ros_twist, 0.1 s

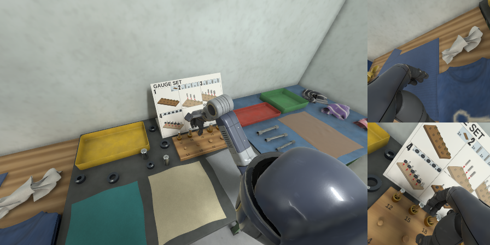R 473 -376 122, 1 -1 -100, 98 -20 1, 43, tips 15 18 125, 23 76 126, 6 76 125, -10 40 66, -21 39 60. L 372 442 223, 0 0 -100, -98 -21 0, 96, tips 15 12 123, 21 -106 124, 4 -106 125, -13 -107 122, -28 -104 102. Base. Head -34 41. Camera 102 -47 601, 62 -42 -66, -56 -83 0

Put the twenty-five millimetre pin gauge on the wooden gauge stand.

right_twist: {linear: {x: -0.013, y: 0.166, z: -0.010}, angular: {x: 0.01, y: 0.03, z: 0.10}}
right_gripper: {position: 0.043}
right_thumb: {thumb_x: 0.000, thumb_y: 0.000, thumb_z: 0.000}
right_index: {index_x: 0.000, index_y: 0.000, index_z: 0.000}
right_middle: {middle_x: 0.000, middle_y: 0.000, middle_z: 0.000}
right_ring: {ring_x: 0.000, ring_y: 0.000, ring_z: 0.000}
right_little: {little_x: 0.000, little_y: 0.000, little_z: 0.000}
left_twist: {linear: {x: 0.000, y: 0.000, z: 0.000}, angular: {x: 0.00, y: 0.00, z: 0.00}}
left_gripper: {position: 0.096}
left_thumb: {thumb_x: 0.000, thumb_y: 0.000, thumb_z: 0.000}
left_index: {index_x: 0.000, index_y: 0.000, index_z: 0.000}
left_middle: {middle_x: 0.000, middle_y: 0.000, middle_z: 0.000}
left_ring: {ring_x: 0.000, ring_y: 0.000, ring_z: 0.000}
left_little: {little_x: 0.000, little_y: 0.000, little_z: 0.000}
cmd_vel: {linear: {x: 0.000, y: 0.000}, angular: {z: 0.00}}
head: {pan: 0.00, tilt: 0.00}
